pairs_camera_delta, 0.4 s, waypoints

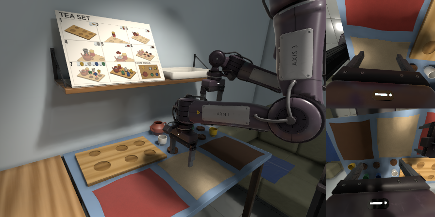R 217 -13 819, -4 95 31, -78 16 -60, 106. L 72 195 720, -4 95 31, -60 -27 75, 96. Base. Camera 502, 5 -95 -31

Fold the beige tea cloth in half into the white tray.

R: position x=+2 y=+84 z=+16 rotation rx=+0.4 ry=-6.0 rz=-1.6 grip=-28 | L: position x=+0 y=+10 z=+3 rotation rx=+0.3 ry=+0.0 rz=+0.0 grip=-19 | base forward=+0 left=+0 turn_left=+0.0
